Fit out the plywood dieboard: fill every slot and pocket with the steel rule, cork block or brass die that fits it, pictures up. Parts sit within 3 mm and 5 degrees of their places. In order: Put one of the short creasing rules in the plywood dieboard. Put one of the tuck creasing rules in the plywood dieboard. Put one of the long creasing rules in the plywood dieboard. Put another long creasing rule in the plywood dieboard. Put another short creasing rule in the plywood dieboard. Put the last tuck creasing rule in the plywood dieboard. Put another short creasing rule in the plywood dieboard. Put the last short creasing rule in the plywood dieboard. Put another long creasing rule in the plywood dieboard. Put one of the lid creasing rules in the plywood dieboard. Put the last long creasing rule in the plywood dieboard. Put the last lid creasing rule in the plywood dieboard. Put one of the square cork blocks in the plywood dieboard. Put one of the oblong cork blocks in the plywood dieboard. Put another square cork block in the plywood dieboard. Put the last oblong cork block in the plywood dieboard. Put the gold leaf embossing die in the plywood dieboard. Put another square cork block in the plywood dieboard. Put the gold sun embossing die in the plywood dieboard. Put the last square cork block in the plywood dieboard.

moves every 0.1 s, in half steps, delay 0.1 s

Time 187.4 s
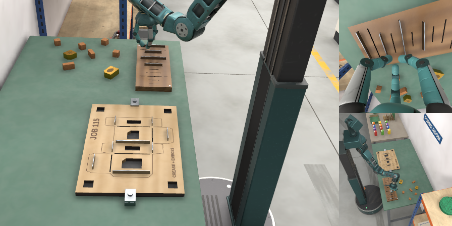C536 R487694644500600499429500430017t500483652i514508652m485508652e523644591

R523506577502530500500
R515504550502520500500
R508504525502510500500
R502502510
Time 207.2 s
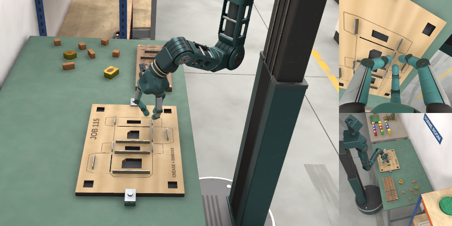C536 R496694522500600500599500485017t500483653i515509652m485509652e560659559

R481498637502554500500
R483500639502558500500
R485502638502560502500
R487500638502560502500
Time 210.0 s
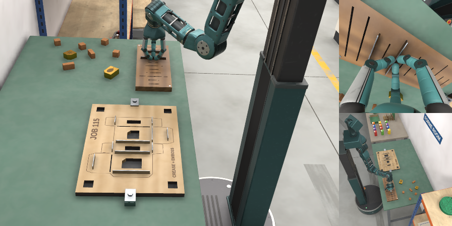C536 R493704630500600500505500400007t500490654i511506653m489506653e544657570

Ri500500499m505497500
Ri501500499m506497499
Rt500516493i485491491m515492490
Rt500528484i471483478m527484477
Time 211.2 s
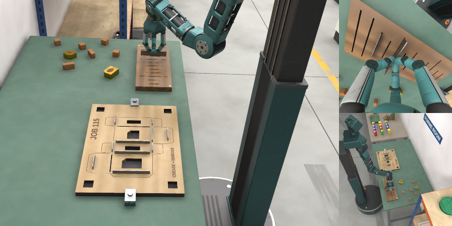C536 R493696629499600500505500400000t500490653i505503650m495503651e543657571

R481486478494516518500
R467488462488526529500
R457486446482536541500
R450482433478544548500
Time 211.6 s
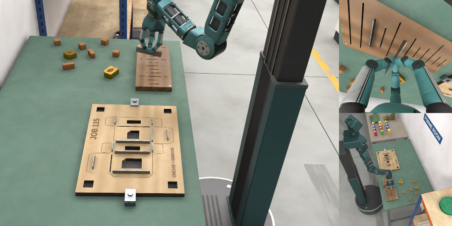C536 R486693622478597494488491401000t500490653i505503650m495503651e545657569

R447474428472546549500
R449468427470546550500
R453460426465546547500
R455454426462546543500
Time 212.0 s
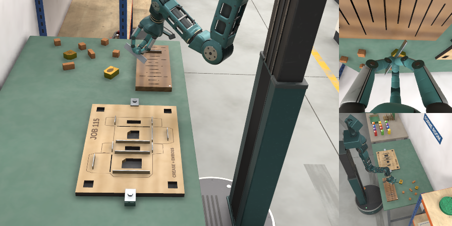C536 R475686606443581488464462415000t500490653i505503650m495503651e551659563

R459450425460546540500
R463452426455546537500
R466454428452546533500
R470458429449548528500
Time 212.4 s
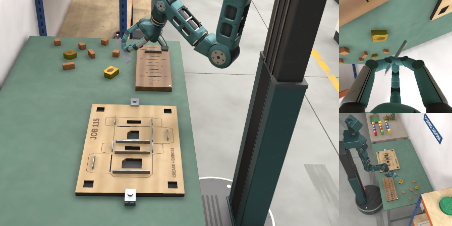C536 R466675590420559490454429447000t500490653i505503650m495503651e556659560

R476464427447548520500
R480472429446546516500
R485486430445546510500
R489498431443546502500
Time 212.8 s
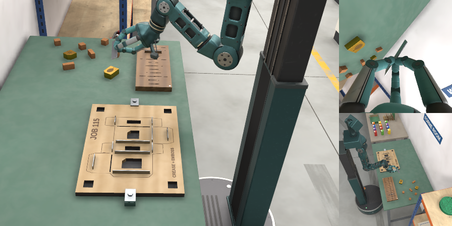C536 R461669575412547500453412495000t500490653i505503650m495503651e559659558

R495508429443546494500
R499518429444546490500
R505530427445544483500
R508538426448544477500
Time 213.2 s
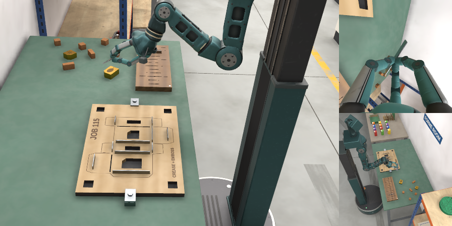C536 R461672562416553508454420539000t500490653i505503650m495503651e559659558

R514546425450544470500
R520550424453544463500
R524550423458544458500
R528548422461542455500
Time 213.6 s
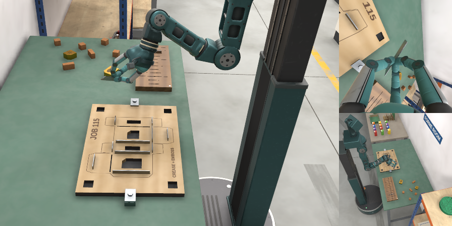C536 R465682545434574511458452577000t500490653i505503650m495503651e556659558

R534544423465542452500
R539542424468542448500
R539534426474542446500
R538528430479538449500
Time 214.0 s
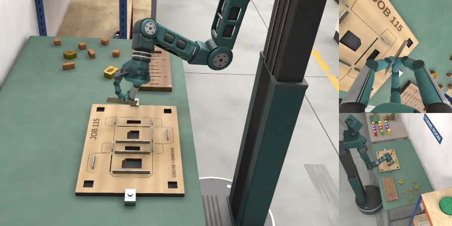C536 R475693527473596506477488597000t500490653i505503650m495503651e546658555

R535520443484532456500
R528512459489524468500
R517506476494514481500
R510504490498506490500
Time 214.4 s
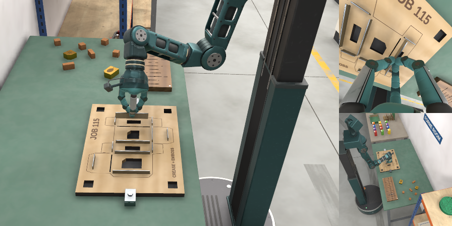C536 R481696517498600500494499600000t500490653i505503650m495503651e542657553

R503502497499502496500
hold
hold
R500512500497502507500
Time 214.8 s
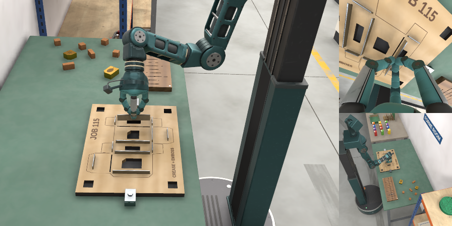C536 R482696517500600500495500600000t500490653i505503650m495503651e541657553

R500524500496502511500
R502526502498500509500
R502522502
R504520501
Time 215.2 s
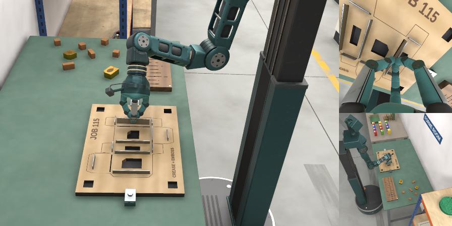C536 R482701517495600498495501600000t500490653i505503650m495503651e546658554

R504518499
R502516500499500496500
R498516500501500494500
R498510500501500494500
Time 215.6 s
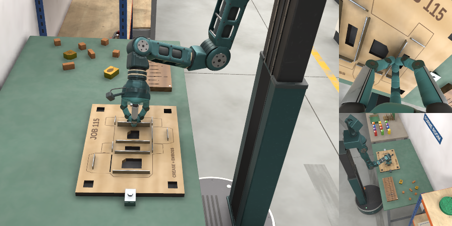C536 R482705517497600498495501600000t500490653i505503650m495503651e545658554

hold
hold
R500500500t500527483i474485478m527485476
Rt500510495i490494494m510494493
Rt500499500i501500500m499500500
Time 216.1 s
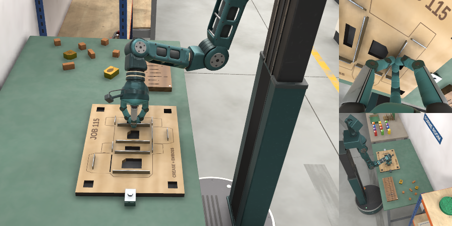C536 R482706516498600499495501600000t500490653i505503650m495503651e545658554

R500498500t500499500
Rt500499500i502501500m499501500
Rt500499499m499501499
Rt500497499i502501500m497502499
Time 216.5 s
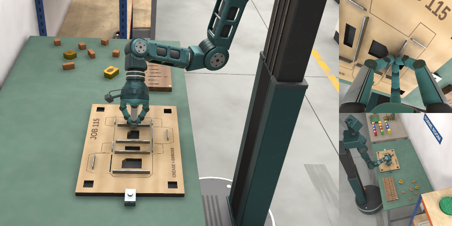C536 R482705516498600498495501600004t500487654i508504650m492504652e545658554

hold
Ri501500500
Ri502501501m498501501
Ri503502502m498501502
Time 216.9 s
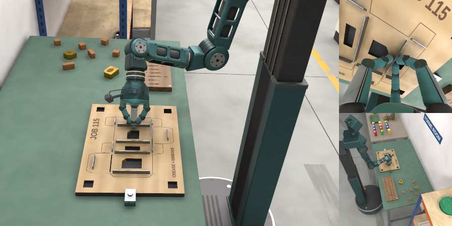C536 R482705516498600498495501600009t500484653i509505650m489506651e545658554

Ri504502502m498501502
R500498500m498501501
R500488500
R500478500
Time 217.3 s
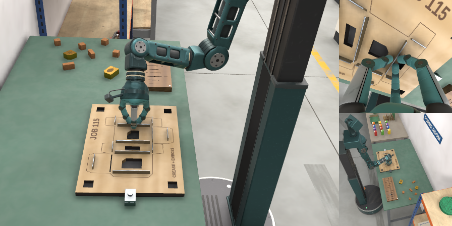C536 R482705516498600499495501600013t500484653i512507652m487507653e545658554

R500464500502500498500
R500456502t500499500i502501500m498501500
R499460506502502498500
R498474517502504498500
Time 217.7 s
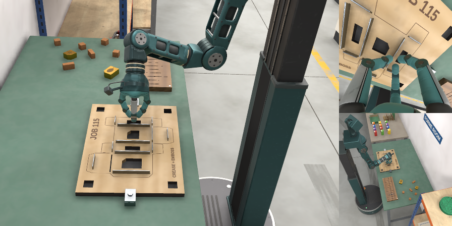C536 R482697517499600499496501600015t500484653i514508652m486508653e542657553

R497482544502510498500
R497488572500516500500
R498494601500524500500
R498498619500530500500
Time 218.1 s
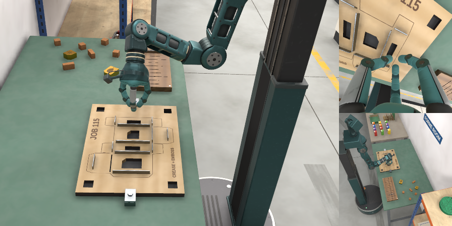C536 R481694531500600499507501600017t500483653i514508652m485509653e545658556

R500498629502534500500
R502500629502536500500
R502500629502536500500
R504500630502538500500
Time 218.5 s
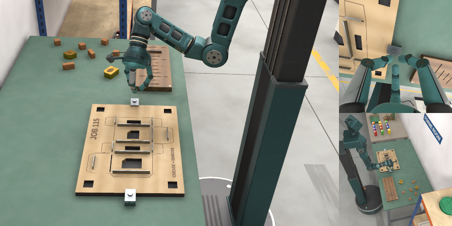C536 R481693555500600499529501596017t500483653i514508652m485509653e547658560

R506500632502538500500
R508502631502536500500
R510500631502536500500
R512500630502534500500
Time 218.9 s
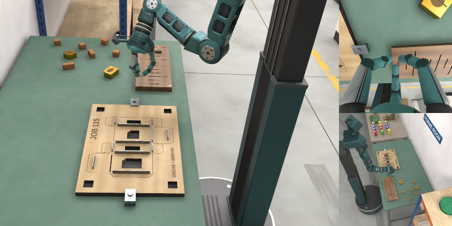C536 R483694582500600499554501584017t500483653i514508652m485509653e546658565

R515500632502532500500
R517502631504530499500
R519502631504528499500
R520502629502526500500
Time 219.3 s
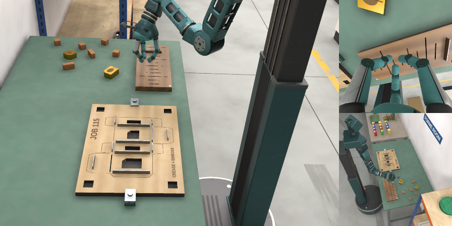C536 R486694610500600499572501570017t500483653i514508652m485509653e542656575

R521504624502522500500
R521506616502518500500
R521506594502514500500
R517506570502510500500
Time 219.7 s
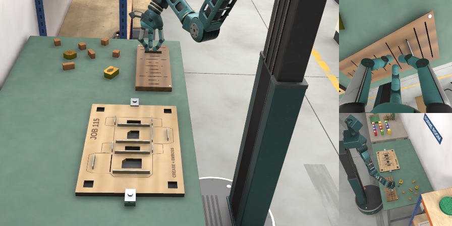C536 R491695638500600499582501557017t500483653i514508652m485509653e539650592

R509504541502506500500
R504502520
R501502506
hold
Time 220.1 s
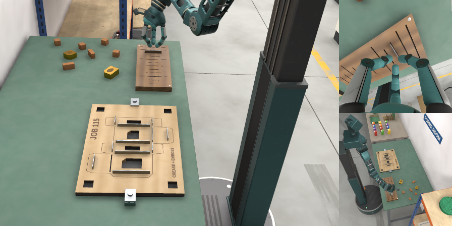C536 R493696644500600500584500555017t500483653i514508652m485509653e538648596

hold
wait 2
R500512498
R500524500
R500532500
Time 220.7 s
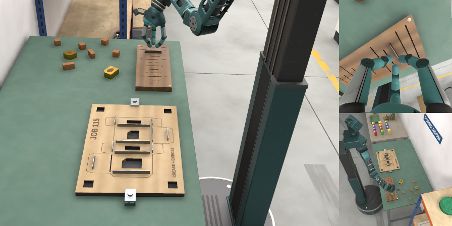C536 R493698643500600500584500555017t500483653i514508652m485509653e539648595

R500530500t500504500i498499500m503498500
R500524500t500506500i496498500m505497500
R500516500t500506500
R500510500t500506500i496498500m505497500
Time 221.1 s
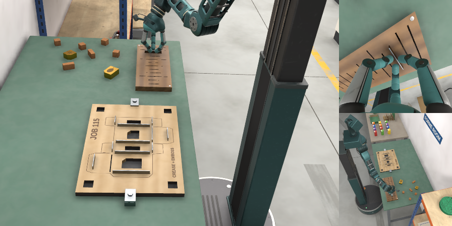C536 R492703644500600500584500555012t500486653i513508652m487507653e539648595

Rt500506500i496498500m505497500
Rt500501500i499500500m505497500
Rt500502499i499499499
Rt500514492i483490489m516491489
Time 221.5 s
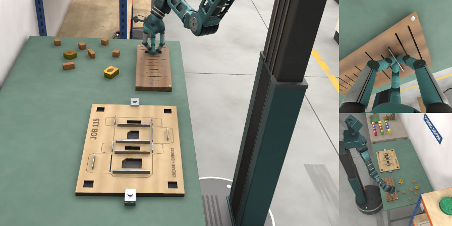C536 R492704644500600500584500555004t500491654i511506653m492505653e539648595

Rt500526483i470482476m528484475
Rt500532475i462478463m536479461
Rt500531476i463479465m535480463
R500498500
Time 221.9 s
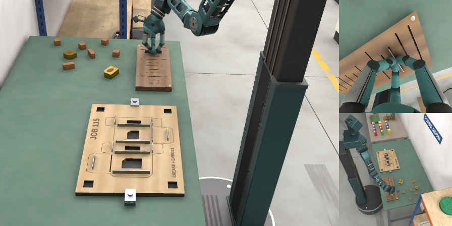C536 R492704644500600500584500555000t500494651i509505651m495503652e539648595

R500490500t500530477
R500478500
R500464500
R500456498
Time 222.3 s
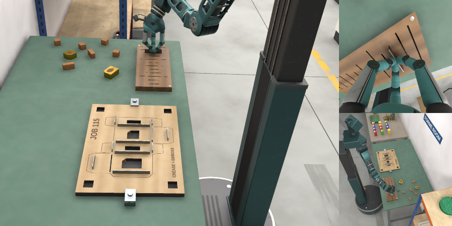C536 R492702644500600500584500555000t500494651i509505651m495503651e539648595

R496464493
R494478481500496500500
R486488456500490500500
R478492429500484500500
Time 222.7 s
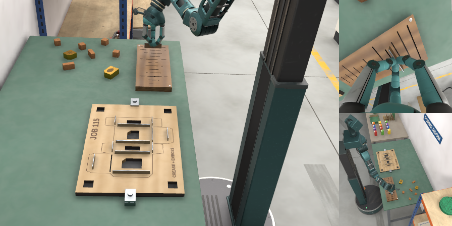C536 R492694641500600500583500556000t500494651i509505651m495503651e538649593

R469496398500478500500
R467498378500470500500
R465498368498466500500
R467500368498464500500
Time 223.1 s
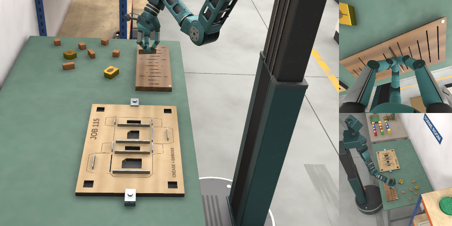C536 R485694619500600501571500571000t500494651i509505651m495503651e539654580

R469500368498462500500
R469500368498460500500
R471500367498458500500
R473500367498458500500
